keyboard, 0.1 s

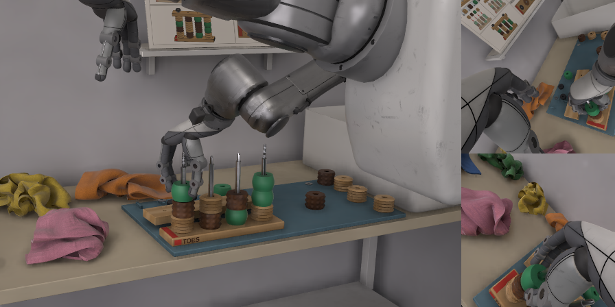R -75 378 1202, 0 100 3, -74 -2 67, 34, tips 15 26 134, 25 75 135, 7 77 135, -12 47 60. L -178 159 1143, 0 100 0, -21 0 -98, 104, tips 9 10 133, 25 -112 135, 6 -113 135, -11 -113 131. Base. Camera 1288, 1 25 97, 100 -3 0

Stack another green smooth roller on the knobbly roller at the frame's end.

R> f1 x15 thumb -1 -8 1 index 0 2 1 middle 0 4 1
